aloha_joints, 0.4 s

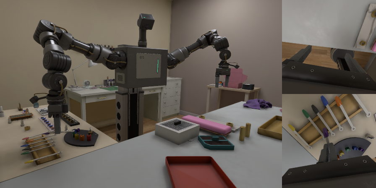R joints -15 111 -17 104 -53 11 34, 332 -635 75, 0 -1 -100, -96 28 -1, 6. L joints -35 129 34 119 -67 23 146, 432 419 212, 0 0 -100, 0 -100 0, 110. Torso joints 669. Base. Camera 1108 -757 365, -80 57 -18, 58 82 2
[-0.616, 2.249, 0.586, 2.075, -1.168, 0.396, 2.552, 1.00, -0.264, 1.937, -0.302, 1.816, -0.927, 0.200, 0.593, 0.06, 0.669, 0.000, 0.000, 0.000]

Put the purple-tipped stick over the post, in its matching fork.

[-0.621, 2.249, 0.586, 2.075, -1.165, 0.392, 2.553, 1.00, -0.001, 1.937, -0.531, 2.192, -0.938, 0.018, 1.252, 0.00, 0.670, 0.000, 0.000, 0.000]
